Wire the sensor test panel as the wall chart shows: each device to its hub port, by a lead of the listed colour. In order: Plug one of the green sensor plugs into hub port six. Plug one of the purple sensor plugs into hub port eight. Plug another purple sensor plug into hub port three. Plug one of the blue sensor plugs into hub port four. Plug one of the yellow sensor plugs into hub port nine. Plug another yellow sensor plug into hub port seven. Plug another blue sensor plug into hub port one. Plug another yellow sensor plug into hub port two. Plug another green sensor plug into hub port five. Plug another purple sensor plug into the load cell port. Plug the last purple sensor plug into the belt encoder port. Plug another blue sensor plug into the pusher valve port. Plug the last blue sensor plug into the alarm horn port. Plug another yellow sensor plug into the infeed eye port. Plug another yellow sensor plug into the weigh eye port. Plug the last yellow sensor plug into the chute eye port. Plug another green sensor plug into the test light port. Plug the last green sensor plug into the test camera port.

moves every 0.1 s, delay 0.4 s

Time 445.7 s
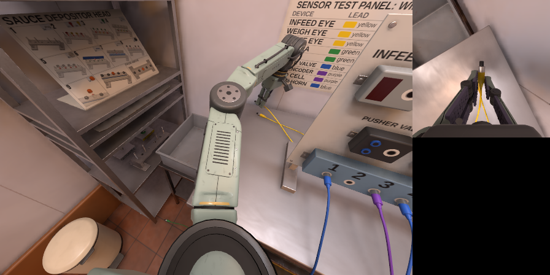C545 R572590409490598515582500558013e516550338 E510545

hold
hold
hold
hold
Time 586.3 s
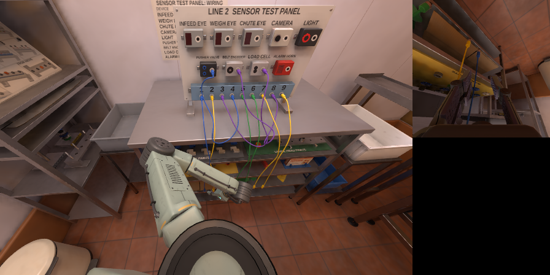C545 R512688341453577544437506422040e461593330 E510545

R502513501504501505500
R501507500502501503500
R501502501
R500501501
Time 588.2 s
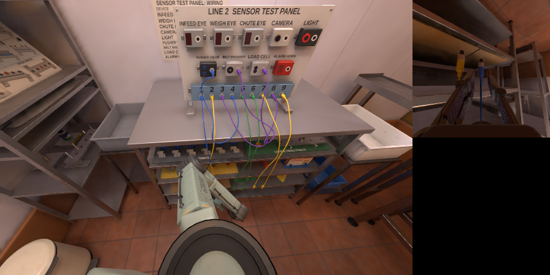C545 R506718350439550561430501429028e486619331 E510545

R498501501
hold
hold
hold
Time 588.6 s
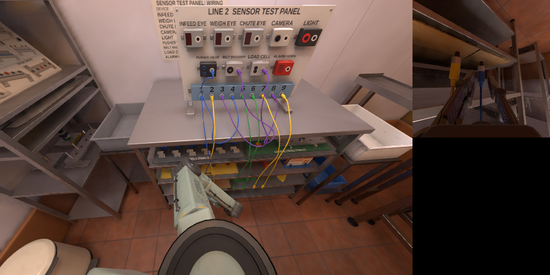C545 R502721354439551561430501429028e482621328 E510545

R499501502499501502500
R498502503498501504472
hold
R499500500499500501500
hold
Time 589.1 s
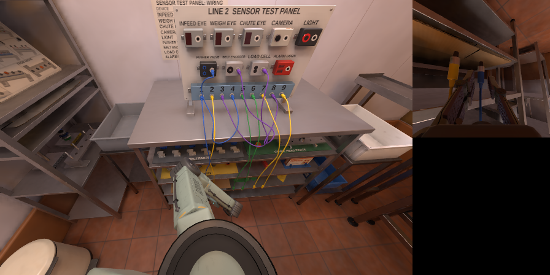C545 R502721355439551561430501429028e482621328 E510545

hold
hold
hold
hold
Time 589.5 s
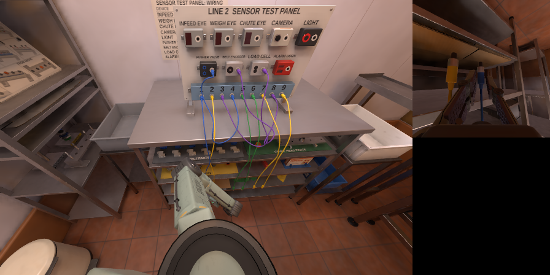C545 R501722355438550560429497429017e483621328 E510545

hold
hold
R497496490499498496500
R495489479498495491500
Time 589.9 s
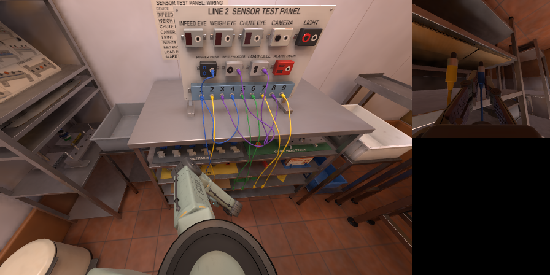C545 R501722355438550560429497429013e483621328 E510545

R498475470497492485500
R504461467495490481500
R511451470495489481500
R517446476495489483500
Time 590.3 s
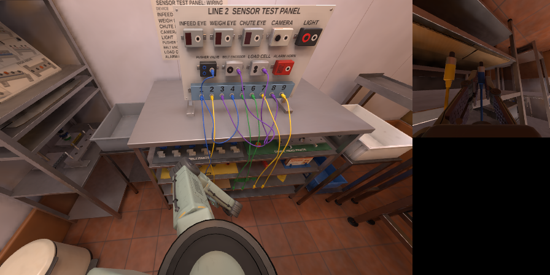C545 R500721352439553559431499428013e481621328 E510545

R521445483495490485500
R523444488496490487500
R525444491496490488500
R527444494496491488500e497472506
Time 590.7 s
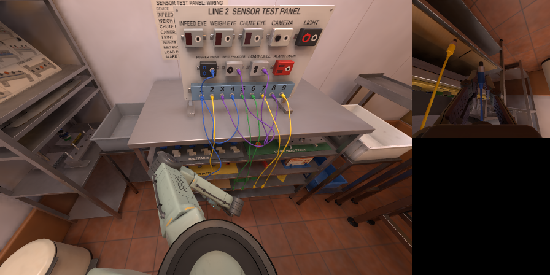C545 R503704340448571547442511419013e464610326 E510545

R528444496497491489500e509448520
R529445498497492490500e520433524
R531445498497491490500e517441517
R531445500497491490500
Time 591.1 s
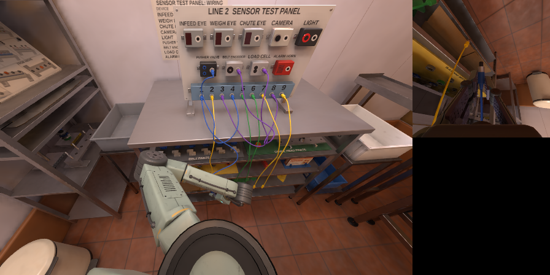C545 R513681335457583535457516411013e454602323 E510545

R532445501497491490500e510459504
R532446502498491491500e514462505
R534445503498490491500e513468504
R533446504498490491500e514464501
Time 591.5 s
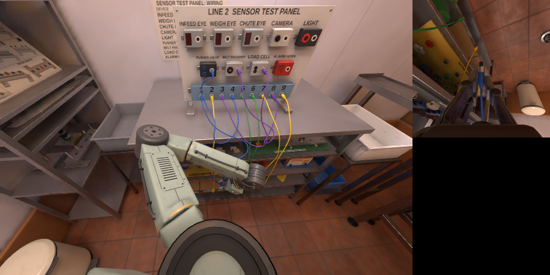C545 R525658334467590528470518406013e459580330 E510545

R533447506498490491500e515464500
R534445507499490491500e516472501
R534446507499490492500e517481503
R534446508500489492500e520479502
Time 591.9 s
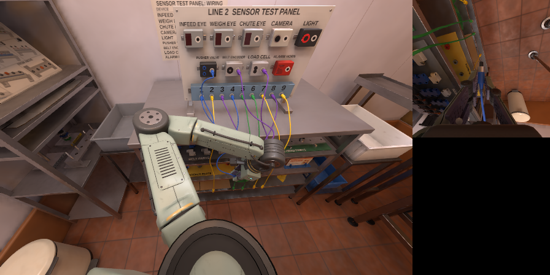C545 R539633334476595521487518403013e465562332 E510545

R535446508500489492500e522479502
R535446510500488492500e523478501
R535448511500488491500e523479500
R535449512501487491500e526486503
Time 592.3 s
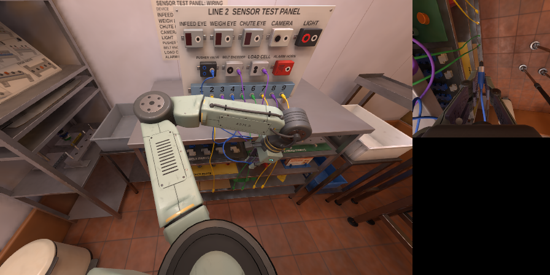C545 R553611337485597517504518402013e472551332 E510545

R536447513501486491500
R535448514501485492500
R535448516502484491500
R535450517503483491500e530477493
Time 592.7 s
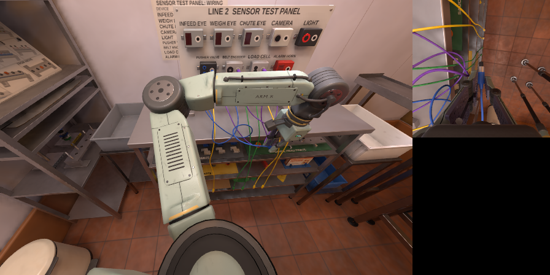C545 R565592341493598516520517404013e479545332 E510545

R535452519503482490500e530476491
R535452522503480490500e532480491
R534452526504477488500e536490496
R532457529505475487500
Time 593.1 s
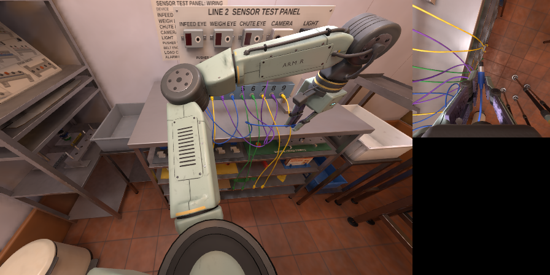C545 R581568348502599517546514412013e494535332 E510545

R527464532506473487500e531495496
R522472534506472487500e526499497
R515483536506472486500
R508493539506471485500e506507503
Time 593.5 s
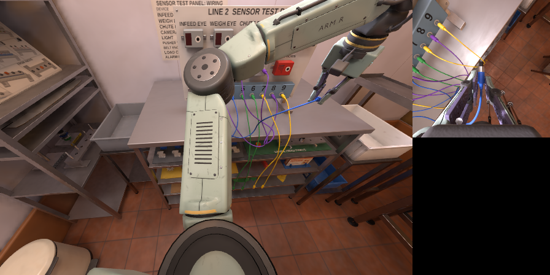C545 R593551356510597522569509428013e505530330 E510545

R499504540506472485500e495515510
R492513542506473485500
R485521542505476486500
R482524539504480488500
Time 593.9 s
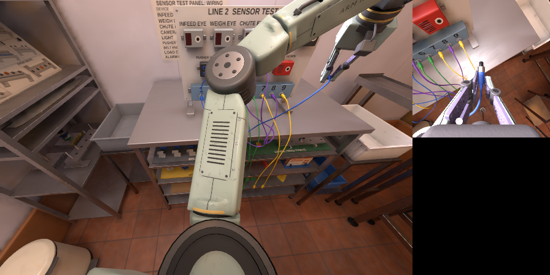C545 R601540370516593534592498461013e516529328 E510545

R484521531502486492500
R489514522501492496500
R495506512501497498500
R498502506
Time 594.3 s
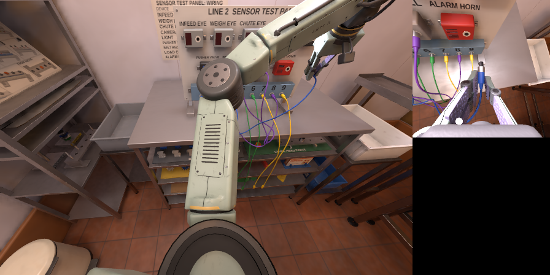C545 R597546387519586547598480496013e511535332 E510545

R499500502500499500500
R500500501
R500500500500500500500
hold
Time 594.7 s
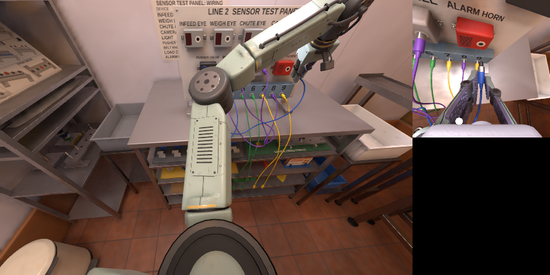C545 R594551395520584550596474506013e506540335 E510545

R500500500
hold
hold
hold
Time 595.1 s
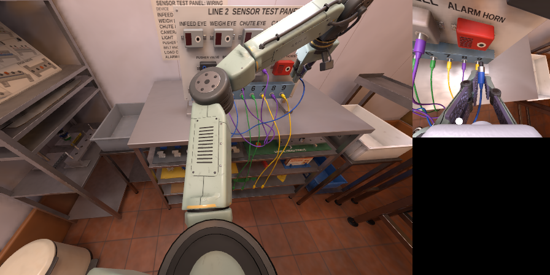C545 R593551395519584550596474506013e506541335 E510545

R499500505
R499500511
R499500519e507499499
R499500523e510499499
R499500521e508499499
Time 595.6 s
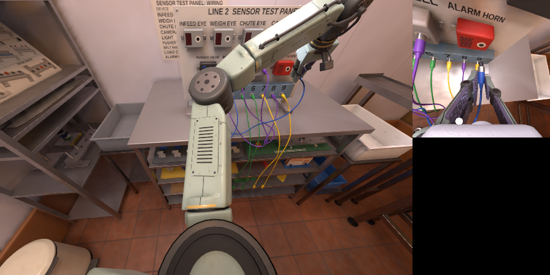C545 R593551395519584550596474506013e506541335 E510545

R500500514e507501500
R500499509e504500500
R500500505
R500500504
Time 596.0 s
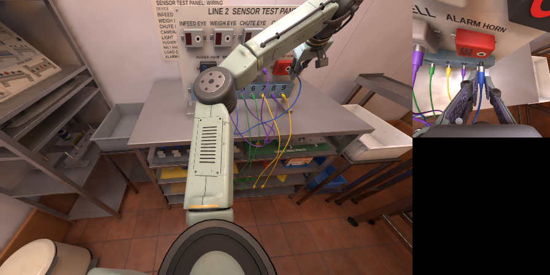C545 R593551403519584550596474506013e510540335 E510545

hold
hold
R500500505
R500500508
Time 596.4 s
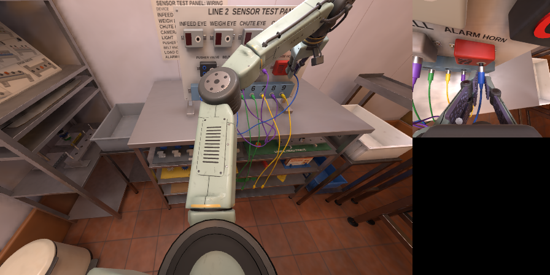C545 R593551406519585550596474506013e512541335 E510545

R500500511
R500500513
R500501513
R500501509
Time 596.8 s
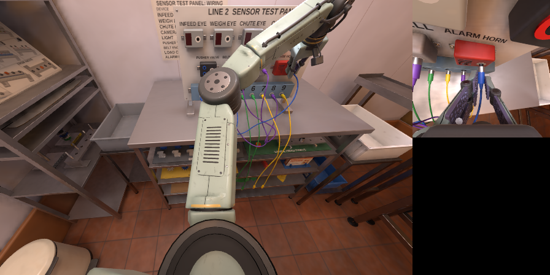C545 R593551407519585550596474506013e512541335 E510545

hold
hold
R500501503
R500501499
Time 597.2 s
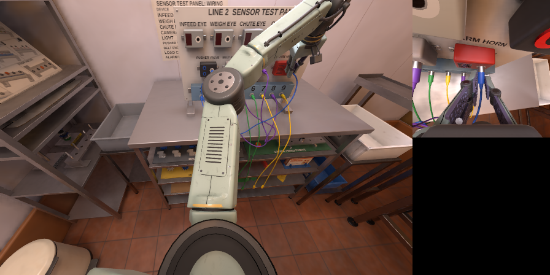C545 R593551408519585548597475507013e514541335 E510545

R500501498
R500501498
hold
hold
R500500499
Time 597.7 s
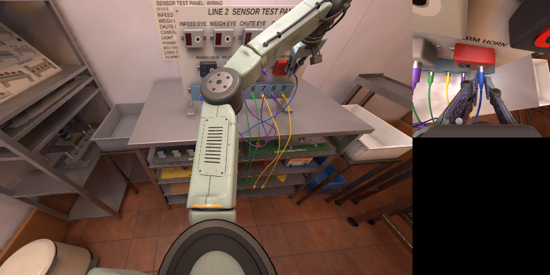C545 R593551408519584550596474506013e512541335 E510545

R500500500499499500515
hold
R501500500500500500500
hold
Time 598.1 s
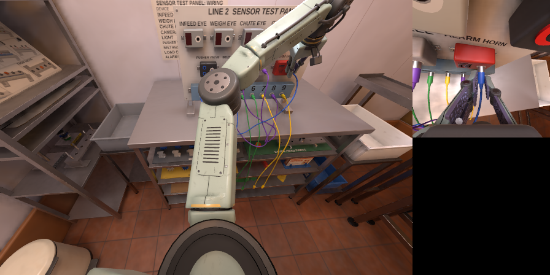C545 R593551408520584551596474506013e512541335 E510545

R500500500
hold
R499499498
R498491490
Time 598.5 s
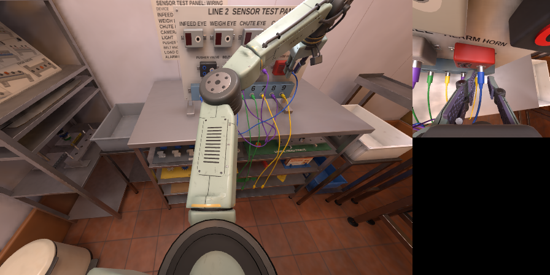C545 R593551408520584551596474506028e512541335 E510545

R497482479
R496476467e488485493
R496478463e487485493
R497486474e491489495
Re498496499
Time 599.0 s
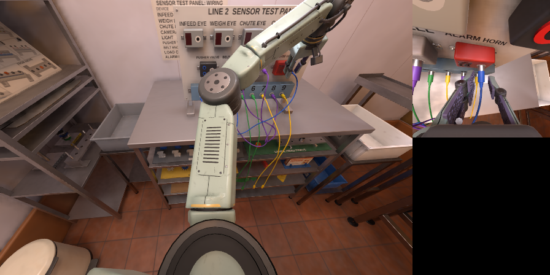C545 R592549405520584551596474506028e510539334 E510545

hold
hold
R499500489502505503512
R498500477504510506500
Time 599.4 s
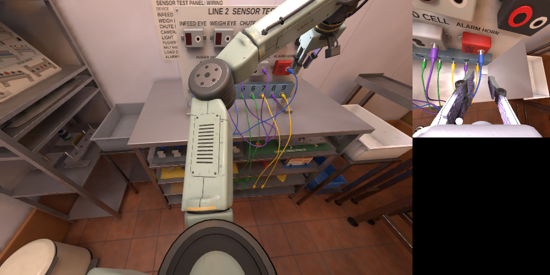C545 R591541394520584551596474506028e507535333 E510545

R497503463507517511500
R496506454510523515500e475496496
R497511451511526517500e475496495
R497516452511526518500e482504500
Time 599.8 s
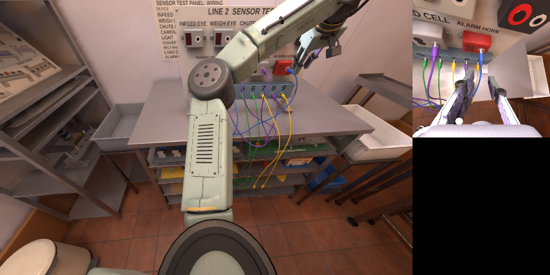C545 R591542392520584551597475504029e506535332 E510545

R499521457511525518500e490513506
R500525461511525518500
R501528466511524519500
R501532469512524520500
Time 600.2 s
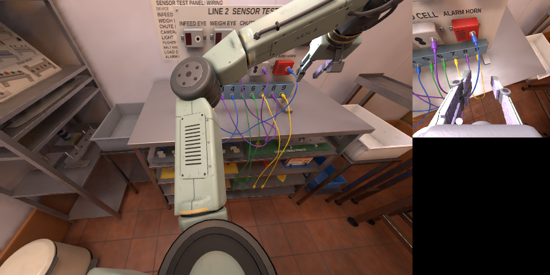C545 R590545372520580557595498469040e495535332 E510545

R502537472512523521500
R503539475511522521500e501499500
R504543478512522522500e505498500
R505545481512522523500e510507505
